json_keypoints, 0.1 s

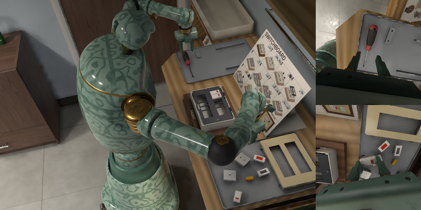R 494 -265 120, 1 -1 -100, 35 -94 1, 44. L 409 369 110, 0 0 -100, 100 -2 0, 44. Base. Camera 85 -1005 1242, 6 67 -74, 97 -21 -11
{"right": {"points": [493.1, -264.0, 240.4, 482.7, -234.8, 120.2, 504.8, -294.5, 120.7]}, "left": {"points": [408.3, 369.1, 230.3, 440.7, 368.7, 110.3, 376.5, 369.8, 110.2]}, "base": [0.0, 0.0, 0.000]}

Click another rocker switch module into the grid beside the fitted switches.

{"right": {"points": [483.9, -208.3, 248.9, 469.3, -186.8, 128.7, 500.0, -231.0, 129.1]}, "left": {"points": [408.3, 369.4, 230.1, 440.7, 368.8, 110.2, 376.5, 370.0, 110.0]}, "base": [-0.1, 0.0, 0.000]}
